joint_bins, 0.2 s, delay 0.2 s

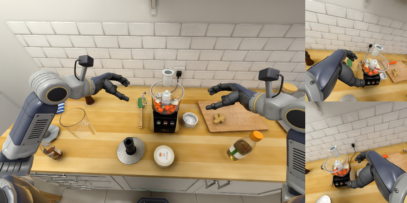R joints 67 49 -45 128 63 -89 67, 447 -204 330, 27 69 -67, 93 -37 0, 74, tips 15 2 125, 24 91 125, 6 92 125, -10 40 66, -21 39 59. L joints 57 59 -55 119 64 -76 70, 483 123 331, 13 -73 -67, -98 -18 0, 76, tips 15 -2 125, 23 -92 126, 6 -92 125, -10 -40 66, -21 -39 59. Torso joints 693. Base. Head 2 46. Camera 114 3 656, 69 2 -72, 4 -100 0

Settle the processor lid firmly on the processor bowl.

done
